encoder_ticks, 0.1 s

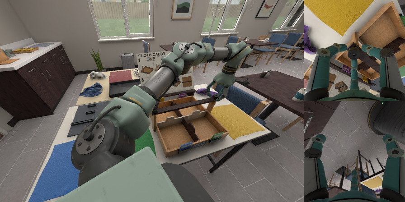R joints -2 126 4 121 -83 87 92, 335 -407 241, 0 0 -100, 0 100 0, 142, tips 0 -82 147, 71 41 147, -71 41 147. L joints 108 26 -117 50 -99 105 -135, 643 280 180, -1 0 -100, -53 -85 0, 42, tips 0 29 146, 25 -15 146, -25 -15 146. Torso joints 353. Base. Head 58 40. Camera 71 71 548, 40 65 -64, 85 -53 0
2022,3480,2095,3420,1102,3042,3098,142,0,-82,147,71,41,147,-71,41,147,3279,2338,721,2617,923,3246,508,42,0,29,146,25,-15,146,-25,-15,146,353,0,0,2048,2708,2503

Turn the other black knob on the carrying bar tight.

2022,3480,2095,3420,1102,3042,3098,142,0,-82,147,71,41,147,-71,41,147,3274,2338,734,2614,911,3254,909,43,0,29,146,26,-15,146,-25,-15,146,353,0,0,2048,2707,2503
